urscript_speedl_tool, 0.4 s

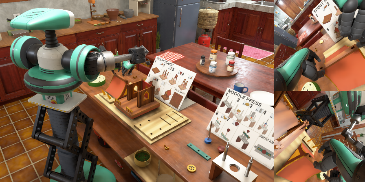R -81 779 1579, -27 90 34, -78 0 -63, 21, tips 15 21 124, 16 71 125, 6 44 74, -10 40 66, -21 39 60. L -168 806 1688, -3 100 3, -78 0 -62, 19, tips 15 -23 124, 16 -71 125, 6 -43 74, -10 -40 67, -22 -39 60. Base. Camera 986, 0 51 86, 100 0 0

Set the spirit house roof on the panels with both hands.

speedl(in_tool([0.019, 0.001, 0.050, 0.00, 0.00, 0.00]), a=5) # right
rq_move(217) # right
set_thumb([-0.001, 0.013, 0.002]) # right
set_index([-0.002, 0.003, 0.001]) # right
set_middle([0.000, 0.000, 0.003]) # right
set_ring([0.000, 0.000, -0.002]) # right
set_little([0.000, 0.001, 0.000]) # right
speedl(in_tool([0.000, 0.000, 0.000, 0.00, 0.00, 0.00]), a=5) # left
rq_move(205) # left
set_thumb([0.000, 0.000, 0.000]) # left
set_index([0.000, 0.000, 0.000]) # left
set_middle([0.000, 0.000, 0.000]) # left
set_ring([0.000, 0.000, 0.000]) # left
set_little([0.000, 0.000, 0.000]) # left
set_base([0.000, 0.000, 0.000])
